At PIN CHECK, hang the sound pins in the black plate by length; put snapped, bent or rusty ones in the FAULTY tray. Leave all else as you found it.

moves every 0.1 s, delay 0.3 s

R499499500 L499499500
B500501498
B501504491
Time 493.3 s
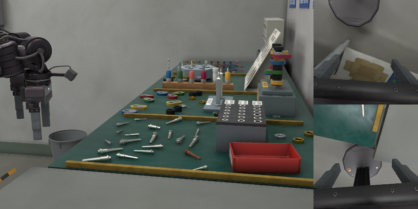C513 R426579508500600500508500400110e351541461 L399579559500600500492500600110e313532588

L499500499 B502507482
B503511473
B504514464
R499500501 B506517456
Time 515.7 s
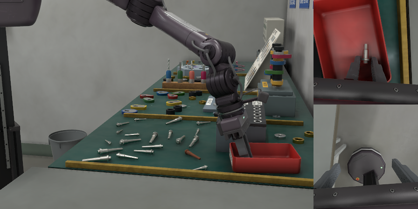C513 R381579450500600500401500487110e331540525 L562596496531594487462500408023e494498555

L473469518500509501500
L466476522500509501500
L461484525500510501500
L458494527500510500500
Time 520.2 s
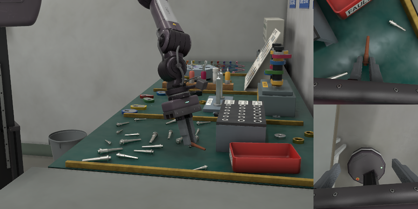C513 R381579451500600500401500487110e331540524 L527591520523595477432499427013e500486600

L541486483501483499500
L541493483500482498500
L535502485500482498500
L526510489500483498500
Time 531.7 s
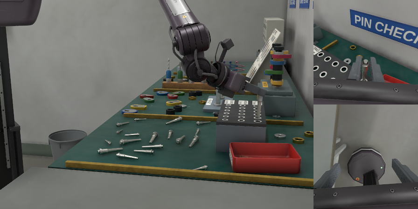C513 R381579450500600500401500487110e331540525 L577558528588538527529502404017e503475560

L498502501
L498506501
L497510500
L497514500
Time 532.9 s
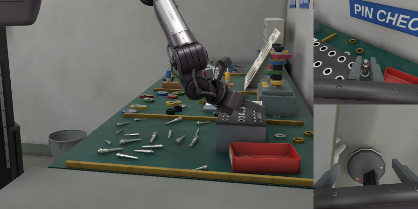C513 R381579451500600500401500487110e331540525 L577570528588538528529502404017e500483556

L498502501500500500508
hold
hold
hold
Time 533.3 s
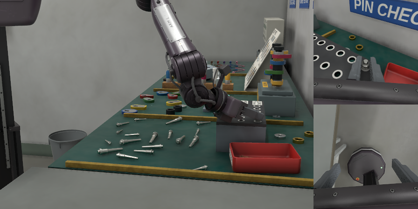C513 R381579451500600500401500487110e331540525 L576575528588538528529502404017e498487554

hold
hold
hold
hold
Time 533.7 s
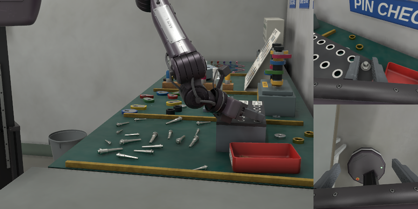C513 R381579451500600500401500487110e331540525 L576575528588538527529502404025e498487554

hold
L498498500
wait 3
L498493501496499502500
L495488503491498505500
L487485508488497507500
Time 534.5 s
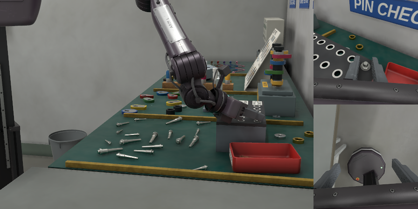C513 R381579451500600500401500487110e331540525 L576575528588538528529502404025e498487554

L478484512486496509509
L472487514484495510500
L468493516485495510500
L466497516485494510500
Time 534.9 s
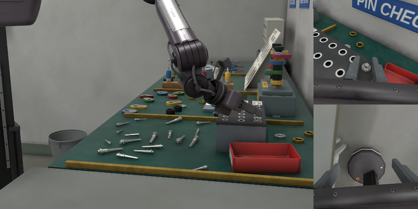C513 R381579450500600500401500487110e331540525 L574571529585547525532493405025e502480562

L466500516485494511500
L467503517486494511500
L467504517487493511500
L467505517487492512500
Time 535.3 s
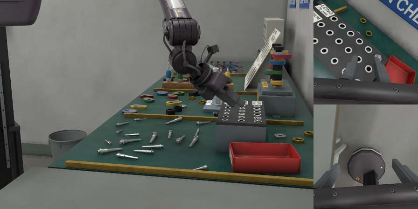C513 R381579451500600500401500487110e331540525 L561568536575564518541477412034e506472581

L467506517487492512500
L466508517487492512500
L467508516488492512500
L467508516489492512500
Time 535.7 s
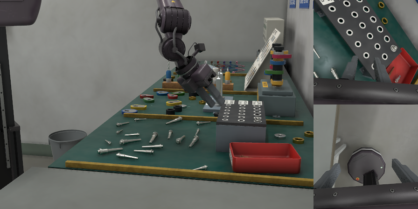C513 R381579451500600500401500487110e331540525 L545570544559581509557467424034e502469602

L467509516489491513500
L468510516489491513500
L468511515489491513500e484498525
L468513515490491514500e484500521
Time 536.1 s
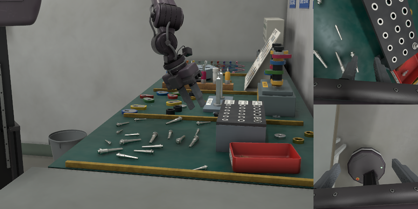C513 R381579451500600500401500487110e331540525 L532573550544590501570466437034e498468613

L468513515491491514500
L469514514491491514500
L470516514492490514500
L473518512493490514500
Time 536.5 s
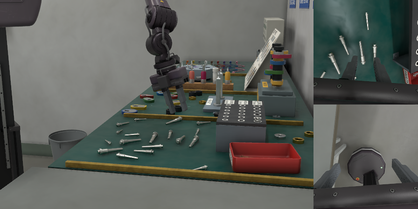C513 R381579451500600500401500487110e331541524 L519579557526596491584473453034e492467624

L477519510493491514500
L484516506494493512500
L491512502496494510500
L496506501498497506500
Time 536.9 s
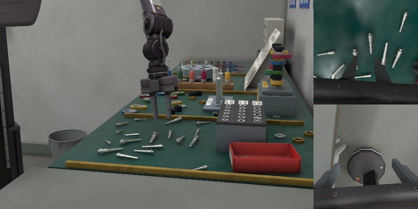C513 R381579451500600500401500487110e331540524 L506586563507598481594488469034e488466629

L498501500
L498499501
hold
L499500501
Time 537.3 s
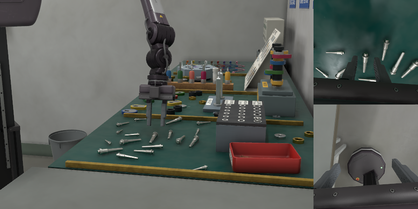C513 R381579451500600500401500487110e331540524 L502592564494597475597500477034e489467627

L499505500e508499493
L498511499500499500500e510501487
L497514497e511503487
L498513498e509504488
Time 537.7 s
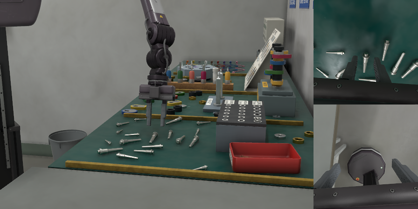C513 R381579451500600500401500487110e331540524 L502592564494597475597500477034e489467627

L498509499e507504491
L499505500e504502494
hold
L499500500
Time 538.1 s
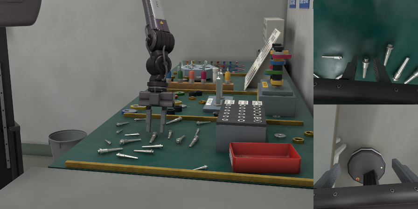C513 R381579450500600500401500487110e331540524 L501598563494597475598501478034e493468621

L499500500500500499466
L499499500
hold
hold
